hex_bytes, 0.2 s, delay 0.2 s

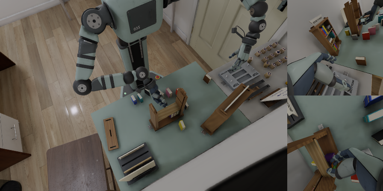R 43 795 355, 73 8 -68, -6 100 5, 18, tips 13 24 105, 20 55 106, 6 55 105, -9 34 55. L 417 751 566, -30 95 3, 13 1 99, 75, tips 13 5 105, 20 -83 105, 5 -84 105, -8 -34 55. Base. Camera 891, -8 89 46, 100 9 0

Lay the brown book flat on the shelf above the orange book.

7FA7FA805800800800C758008008008008008008008008008008008008008008008008008000FA800800800800800800800800800800800800800800800
